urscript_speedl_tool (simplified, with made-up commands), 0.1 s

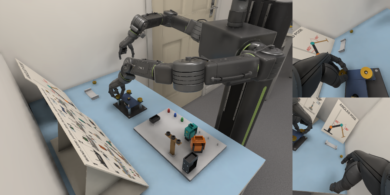R -132 406 1001, 0 100 0, -96 0 -29, 42, tips 13 2 105, 12 76 106, 5 37 62, -8 34 56, -18 33 50. L -159 505 745, 0 100 0, 95 0 -30, 8, tips 15 -29 103, 25 -45 103, 1 -55 105, -8 -34 52, -18 -33 47. Base. Camera 557, -2 57 82, 100 4 0

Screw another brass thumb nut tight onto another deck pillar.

right: speedl(in_tool([0.000, 0.000, 0.000, 0.00, 0.00, 0.00]), a=5)
right: rq_move(121)
right: set_thumb([0.000, 0.000, 0.000])
right: set_index([0.000, 0.000, 0.000])
right: set_middle([0.000, 0.000, 0.000])
right: set_ring([0.000, 0.000, 0.000])
right: set_little([0.000, 0.000, 0.000])
left: speedl(in_tool([-0.004, 0.003, 0.000, -0.01, -0.05, 0.72]), a=5)
left: rq_move(255)
left: set_thumb([-0.016, 0.039, 0.037])
left: set_index([0.000, 0.000, 0.000])
left: set_middle([0.007, -0.011, 0.010])
left: set_ring([0.000, 0.001, -0.011])
left: set_little([0.008, 0.000, -0.011])
set_base([0.000, 0.000, 0.00])
